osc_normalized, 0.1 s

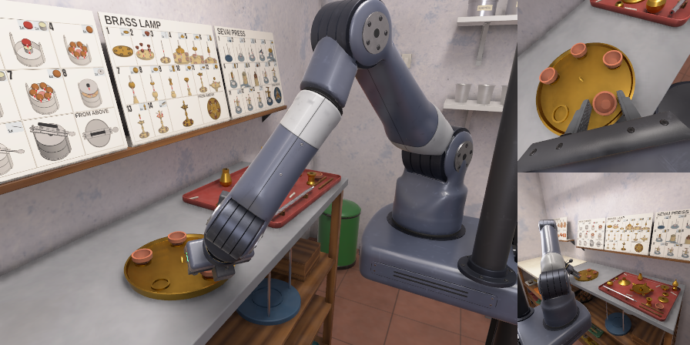R 399 359 34, 58 -42 -70, -59 -81 0, 49. Base. Camera 1 829 427, 49 -81 -31, -85 -52 0

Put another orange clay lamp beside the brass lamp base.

[0.000, 0.000, 0.000, 0.000, 0.000, 0.000, 0.02, 0.000, 0.000, 0.000]
